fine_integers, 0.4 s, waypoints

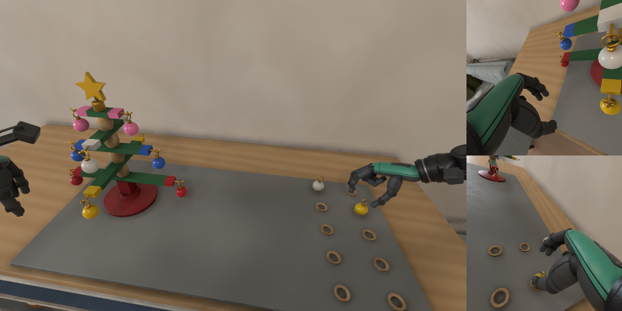R 520 -445 88, -3 35 -93, 81 55 19, 48, tips 15 15 124, 24 78 125, 6 79 126, -10 40 66, -22 39 59. L 519 363 185, 0 1 -100, -88 -47 0, 48, tips 15 -15 124, 24 -78 125, 6 -78 125, -10 -40 66, -21 -39 60. Base. Head -9 28. Camera 158 -14 525, 80 -13 -59, -15 -99 2
52028,-44504,8770,-13284,-25979,-4578,4830,1461,1511,12447,2407,7812,12538,614,7871,12554,-983,4018,6615,-2170,3893,5913,51903,36310,18528,-26912,16132,58,4793,1486,-1530,12449,2377,-7811,12523,587,-7835,12493,-996,-4002,6580,-2134,-3898,5966,0,0,0,-1497,4808

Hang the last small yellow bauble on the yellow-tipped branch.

51786,-46376,7950,-12820,-26241,-4571,4795,1466,1515,12448,2406,7816,12536,613,7875,12550,-984,4017,6624,-2151,3895,5921,51927,36341,18510,-26914,16134,67,4795,1481,-1485,12450,2375,-7816,12520,586,-7841,12489,-1001,-3998,6585,-2072,-3912,5901,-1,2,-1,-1493,4808
